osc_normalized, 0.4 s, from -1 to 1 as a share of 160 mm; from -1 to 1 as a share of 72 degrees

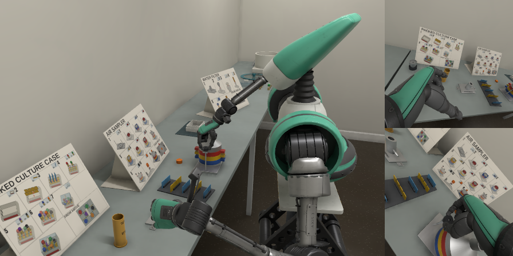R 379 -380 132, 0 -1 -100, 98 21 -1, 7, tips 14 31 123, 16 62 125, 7 44 69, -10 40 61, -21 40 55. L 378 286 241, 0 -82 -57, -100 1 -1, 68, tips 15 9 124, 15 -103 125, 6 -44 74, -10 -40 66, -21 -39 60. Base. Camera 154 1135 828, 17 -92 -36, -98 -18 -1

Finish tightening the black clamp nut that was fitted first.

[0.007, -0.002, -0.013, 0.001, -0.002, -0.423, 1.00, -0.015, -0.152, 0.070, -0.032, 0.141, 0.082, 0.001, 0.001, -0.029, 0.001, 0.006, -0.020, -0.006, 0.004, -0.017, 0.000, 0.000, 0.000, 0.000, 0.000, 0.000, -0.41, 0.000, 0.000, 0.000, 0.000, 0.000, 0.000, 0.000, 0.000, 0.000, 0.000, 0.000, 0.000, 0.000, 0.000, 0.000, 0.000, 0.000, 0.000]
